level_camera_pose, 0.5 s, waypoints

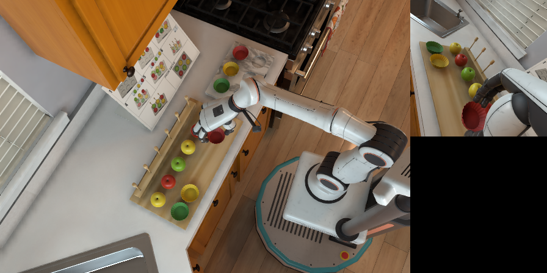R -70 1359 519, -4 100 -2, -98 -4 -20, 61, tips 21 24 176, 34 107 178, 9 107 178, -14 60 81, -31 59 73. Base. Camera 1460, -8 93 35, 100 8 0
R483840380496600498402496480061t500500500i500500500m500500500r500500500l500500500 B500500500

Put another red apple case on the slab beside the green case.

R496840407498600499403498477046t501508499i499495500m500497499r500501498
